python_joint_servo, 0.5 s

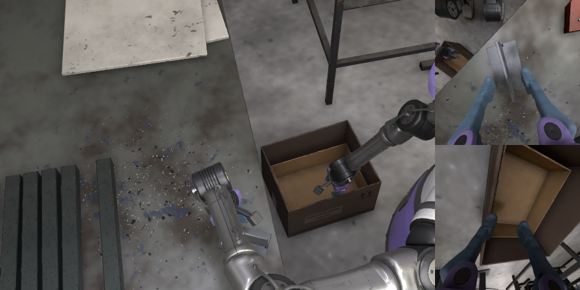R joints 42 2 -116 28 -125 37 9, 458 -183 245, 21 -19 -96, 79 -55 28, 40. L joints -52 125 48 100 119 -85 -127, 443 341 807, -20 -7 -98, -34 94 0, 50. Torso joints 22. Camera 18 786 2093, 40 -39 -83, -79 -61 -9
right.servo_j([0.726, 0.035, -2.031, 0.493, -2.174, 0.651, 0.160])
right.gripper.move(0.040)
left.servo_j([-0.903, 2.184, 0.831, 1.747, 2.084, -1.480, -2.212])
left.gripper.move(0.050)
torso.move(0.022)

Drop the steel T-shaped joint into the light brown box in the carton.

right.servo_j([0.731, 0.041, -2.034, 0.508, -2.180, 0.656, 0.170])
left.servo_j([-0.901, 2.205, 0.736, 1.768, 2.078, -1.372, -2.219])
torso.move(0.021)
